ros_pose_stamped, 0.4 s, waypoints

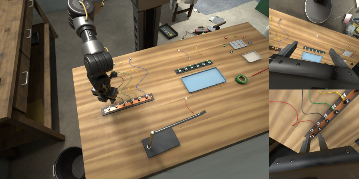R 584 -535 96, 0 1 -100, 64 77 0, 27. L 317 -3 322, 0 0 -100, 0 100 0, 110. Base. Camera 946 -508 771, -48 15 -87, 38 93 -5
right_pose: {position: {x: 0.5839, y: -0.5355, z: 0.0958}, orientation: {x: -0.338, y: -0.941, z: -0.002, w: 0.003}}
right_gripper: {position: 0.0268}
left_pose: {position: {x: 0.3167, y: -0.0035, z: 0.3217}, orientation: {x: 0.000, y: 1.000, z: 0.000, w: 0.000}}
left_gripper: {position: 0.1100}
base: {forward: 0.0000, left: 0.0000, turn_left: 0.000}

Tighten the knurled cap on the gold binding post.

right_pose: {position: {x: 0.5957, y: -0.5142, z: 0.0581}, orientation: {x: -0.450, y: -0.893, z: -0.001, w: 0.000}}
right_gripper: {position: 0.0269}
left_pose: {position: {x: 0.3168, y: -0.0037, z: 0.3216}, orientation: {x: 0.000, y: 1.000, z: 0.000, w: 0.000}}
base: {forward: -0.0001, left: 0.0000, turn_left: 0.000}
